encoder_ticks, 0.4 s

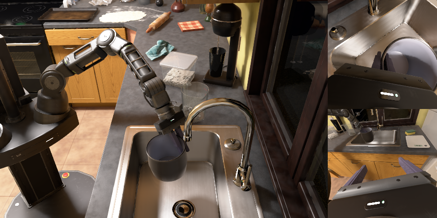R joints 67 7 32 107 46 70 56, 494 -290 1077, 46 76 -46, 88 -47 10, 110. L joints 53 42 57 85 111 -44 12, 692 381 956, 56 2 -83, -10 -99 -9, 12. Torso joints 540. Camera 1251 -193 1758, -60 52 -60, 67 74 -4
2813,2126,2417,3269,2568,2841,2686,110,2656,2525,2694,3017,3316,1552,2187,12,540

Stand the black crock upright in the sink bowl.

2813,2126,2417,3270,2568,2841,2685,110,2650,2611,2636,3014,3277,1621,2210,0,540
